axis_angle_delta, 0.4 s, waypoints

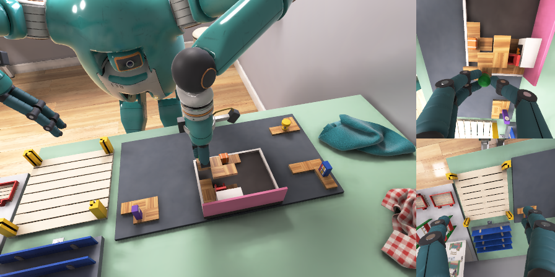R 510 -117 224, 0 0 -100, 0 100 0, 126, tips 0 -75 146, 12 74 147, -12 74 147. L 522 241 103, -3 0 -100, 99 11 -3, 12, tips 0 15 145, 12 -15 146, -12 -13 146. Base. Camera 867 251 542, -68 1 -74, 7 100 -4

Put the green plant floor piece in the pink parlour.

right position: 0.0 0.0 0.0
left position: 0.0 0.0 -2.8; rotation: 0.17 -0.18 -0.97 0.3; gripper: 0.0; thumb: 0.0 -0.8 -0.3; index: 0.0 0.8 -0.3; middle: 0.0 0.5 -0.2
